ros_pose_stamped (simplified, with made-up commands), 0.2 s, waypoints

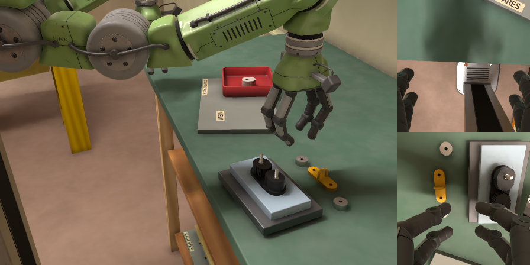R 517 -349 109, -1 0 -100, -99 -11 1, 31, tips 18 -24 147, 18 23 146, -18 23 146, -18 -24 146. L 357 155 96, 0 0 -100, 0 -100 0, 126, tips 18 74 147, 18 -74 147, -18 -74 147, -18 74 147. Base. Camera 168 -927 491, 24 83 -50, 95 -30 -3
right_pose: {position: {x: 0.5172, y: -0.3485, z: 0.1094}, orientation: {x: 0.746, y: -0.666, z: -0.003, w: 0.001}}
right_gripper: {position: 0.0310}
right_thumb: {thumb_x: 0.0180, thumb_y: -0.0237, thumb_z: 0.1466}
right_index: {index_x: 0.0184, index_y: 0.0233, index_z: 0.1463}
right_middle: {middle_x: -0.0184, middle_y: 0.0232, middle_z: 0.1460}
right_ring: {ring_x: -0.0184, ring_y: -0.0235, ring_z: 0.1461}
left_pose: {position: {x: 0.3565, y: 0.1546, z: 0.0958}, orientation: {x: 1.000, y: 0.000, z: 0.000, w: 0.000}}
left_gripper: {position: 0.1261}
left_thumb: {thumb_x: 0.0184, thumb_y: 0.0740, thumb_z: 0.1466}
left_index: {index_x: 0.0184, index_y: -0.0741, index_z: 0.1465}
left_middle: {middle_x: -0.0184, middle_y: -0.0741, middle_z: 0.1465}
left_ring: {ring_x: -0.0184, ring_y: 0.0741, ring_z: 0.1465}
base: {forward: 0.0000, left: 0.0000, turn_left: 0.000}

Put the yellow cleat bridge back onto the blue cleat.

right_pose: {position: {x: 0.5515, y: -0.3517, z: 0.0832}, orientation: {x: 0.741, y: -0.672, z: -0.001, w: -0.004}}
right_gripper: {position: 0.0322}
right_thumb: {thumb_x: 0.0181, thumb_y: -0.0242, thumb_z: 0.1467}
right_index: {index_x: 0.0184, index_y: 0.0243, index_z: 0.1465}
right_middle: {middle_x: -0.0184, middle_y: 0.0241, middle_z: 0.1462}
right_ring: {ring_x: -0.0184, ring_y: -0.0246, ring_z: 0.1463}
left_pose: {position: {x: 0.3569, y: 0.1543, z: 0.0956}, orientation: {x: 1.000, y: 0.000, z: -0.001, w: 0.001}}
base: {forward: -0.0001, left: 0.0000, turn_left: 0.000}
